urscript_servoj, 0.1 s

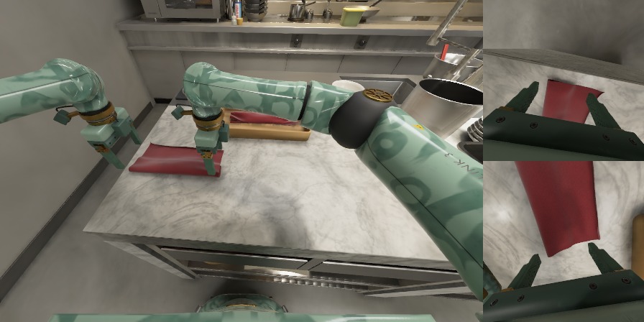R joints 97 -4 -88 71 125 -112 27, 483 78 56, -1 0 -100, 99 -11 -1, 91. L joints 105 59 -99 97 126 -104 -26, 504 343 56, 1 0 -100, 99 -10 1, 91. Torso joints 314. Base. Head 0 49. Camera 154 0 417, 66 0 -75, 0 -100 0
servoj([1.6878, -0.0628, -1.5358, 1.2434, 2.1775, -1.9465, 0.4795]) # right
rq_move(44) # right
servoj([1.8309, 1.0291, -1.7292, 1.6868, 2.1926, -1.8135, -0.4514]) # left
rq_move(44) # left
set_torso([0.314])
set_base([0.000, 0.000, 0.0000])
set_head([0.0015, 0.8524])

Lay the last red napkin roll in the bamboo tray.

servoj([1.6766, -0.0625, -1.5381, 1.2424, 2.1654, -1.9397, 0.4737]) # right
servoj([1.8181, 1.0285, -1.7290, 1.6843, 2.1812, -1.8019, -0.4582]) # left
